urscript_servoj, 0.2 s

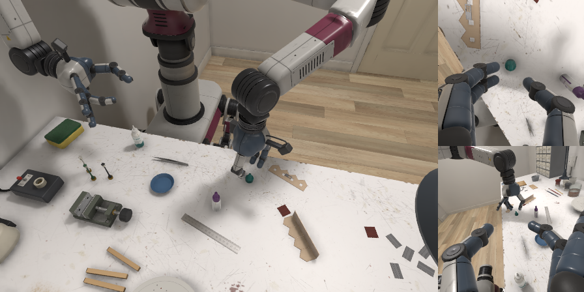R joints 135 -2 7 122 -81 74 103, 453 36 226, 7 98 -19, 99 -10 -14, 54, tips 0 -37 145, 23 101 130, 0 35 146, -23 101 130. L joints 102 69 67 111 84 71 22, 478 370 58, 0 1 -100, 93 -36 0, 37, tips 0 28 145, 23 -26 146, 0 -26 147, -23 -102 129. Torso joints 180. Camera 884 408 588, -64 -18 -75, -26 97 -1
servoj([2.3602, -0.0412, 0.1291, 2.1234, -1.4133, 1.2846, 1.7908]) # right
rq_move(146) # right
set_thumb([0.000, -0.037, 0.145]) # right
set_index([0.023, 0.101, 0.130]) # right
set_middle([0.000, 0.035, 0.146]) # right
set_ring([-0.023, 0.101, 0.130]) # right
servoj([1.7769, 1.1979, 1.1675, 1.9355, 1.4595, 1.2422, 0.3838]) # left
rq_move(181) # left
set_thumb([0.000, 0.028, 0.145]) # left
set_index([0.023, -0.026, 0.146]) # left
set_middle([0.000, -0.026, 0.147]) # left
set_ring([-0.023, -0.102, 0.129]) # left
set_torso([0.180])

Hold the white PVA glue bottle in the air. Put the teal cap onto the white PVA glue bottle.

servoj([2.1644, -0.0464, 0.1158, 2.1925, -1.1908, 1.4331, 1.5123]) # right
set_thumb([0.000, -0.038, 0.145]) # right
set_index([0.023, 0.103, 0.129]) # right
set_middle([0.000, 0.035, 0.147]) # right
set_ring([-0.023, 0.103, 0.129]) # right
servoj([1.7766, 1.1970, 1.1672, 1.9342, 1.4604, 1.2421, 0.3830]) # left
rq_move(182) # left
set_middle([0.000, -0.026, 0.146]) # left
set_ring([-0.023, -0.103, 0.128]) # left
